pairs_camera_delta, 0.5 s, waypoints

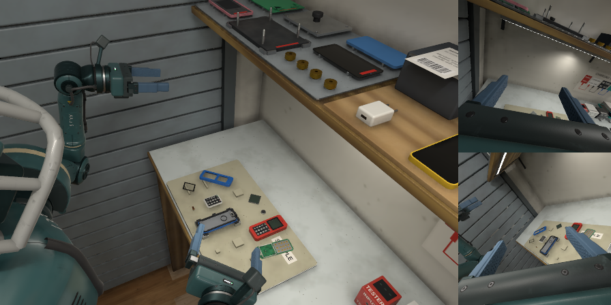R -2 177 644, 10 -49 86, 89 42 14, 110. L -177 -186 843, 92 -7 38, 36 52 -78, 95. Base. Camera 832, 2 -76 -65

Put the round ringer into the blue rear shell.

R: position x=+0 y=+0 z=+0 | L: position x=+55 y=+105 z=+24 rotation rx=-7.3 ry=-16.5 rz=+17.3 grip=-63 | base forward=+0 left=+0 turn_left=+0.0
